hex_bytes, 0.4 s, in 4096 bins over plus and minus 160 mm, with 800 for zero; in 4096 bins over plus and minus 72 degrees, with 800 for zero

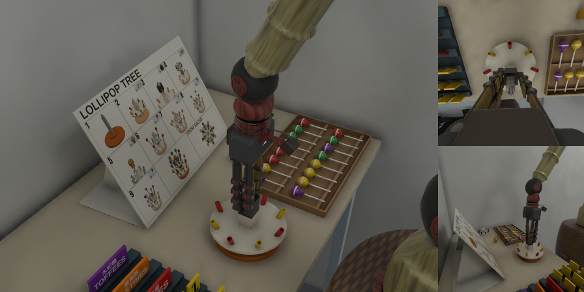R 62 679 748, 0 100 1, 53 -1 85, 35. Base. Camera 788, 0 59 81, 100 0 0

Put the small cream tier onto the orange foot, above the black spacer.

8038007E2800800800AA3800800800
